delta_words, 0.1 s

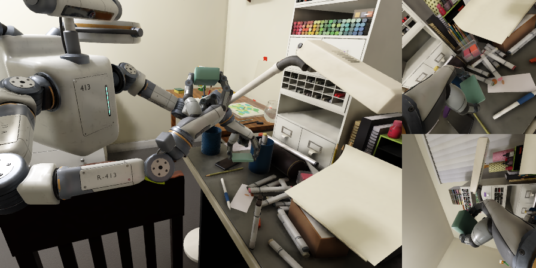R 15 90 525, -6 -76 64, 99 0 10, 46, tips 15 15 124, 24 77 125, 6 77 126, -10 42 56, -22 42 51. L 160 396 731, 3 100 -7, -100 4 2, 68, tips 15 -6 125, 24 -89 125, 7 -89 125, -11 -43 56, -22 -42 51. Camera 1247, 1 39 92, 100 -3 0

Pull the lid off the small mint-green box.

R right 0 close 15t502529493i499484497m500485495r500500500l501499500 L right 7 down 53 away 9 tipaway 3 ccw 7 tipleft 3 close 15t501469496i499517500m500515498r500500500l501501501
